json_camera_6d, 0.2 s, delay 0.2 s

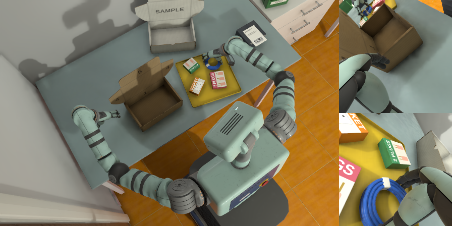R 232 -279 1648, 3 34 94, -97 -20 10, 81, tips 13 -14 102, 18 82 105, 3 82 105. L -296 53 1435, -8 48 87, -76 53 -36, 81, tips 13 27 93, 18 -106 94, 4 -105 95. Base. Camera 2256, -2 -34 -94
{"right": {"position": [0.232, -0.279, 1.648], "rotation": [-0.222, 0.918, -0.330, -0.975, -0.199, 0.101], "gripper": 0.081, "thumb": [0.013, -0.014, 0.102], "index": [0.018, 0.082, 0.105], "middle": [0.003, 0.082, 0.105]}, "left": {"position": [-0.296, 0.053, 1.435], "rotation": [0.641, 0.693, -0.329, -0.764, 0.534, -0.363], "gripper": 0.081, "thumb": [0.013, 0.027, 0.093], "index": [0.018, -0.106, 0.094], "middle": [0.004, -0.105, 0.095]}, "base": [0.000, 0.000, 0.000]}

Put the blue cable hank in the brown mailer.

{"right": {"position": [0.232, -0.279, 1.648], "rotation": [-0.222, 0.918, -0.330, -0.975, -0.200, 0.099], "gripper": 0.069, "thumb": [0.013, -0.011, 0.103], "index": [0.018, 0.079, 0.106], "middle": [0.003, 0.077, 0.106]}, "left": {"position": [-0.296, 0.053, 1.434], "rotation": [0.641, 0.693, -0.329, -0.763, 0.534, -0.364], "gripper": 0.081, "thumb": [0.013, 0.026, 0.093], "index": [0.018, -0.105, 0.094], "middle": [0.004, -0.105, 0.095]}, "base": [0.000, 0.000, 0.000]}
